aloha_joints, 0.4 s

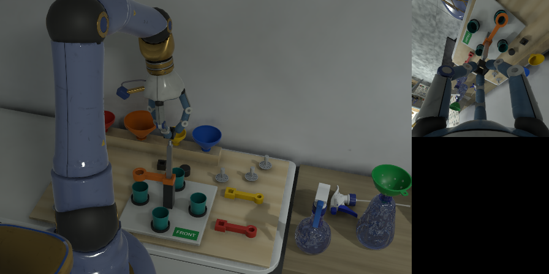R joints -28 16 -32 110 -2 61 -3, 445 -41 264, -8 -17 -98, 100 0 -8, 21, tips 0 -16 146, 18 10 147, -16 9 147. Torso joints 589. Base. Camera -650 -339 1140, 77 15 -62, 23 -97 5
[-0.483, 0.278, -0.557, 1.911, -0.037, 1.067, -0.046, 0.15, 0.000, -0.016, 0.146, 0.018, 0.010, 0.147, -0.016, 0.009, 0.147, 0.589, 0.000, 0.000, 0.000]

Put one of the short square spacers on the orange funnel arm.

[-0.461, 0.287, -0.550, 1.954, 0.001, 0.995, -0.063, 0.04, 0.000, -0.006, 0.141, -0.002, 0.002, 0.137, 0.003, 0.001, 0.137, 0.589, 0.000, 0.000, 0.000]
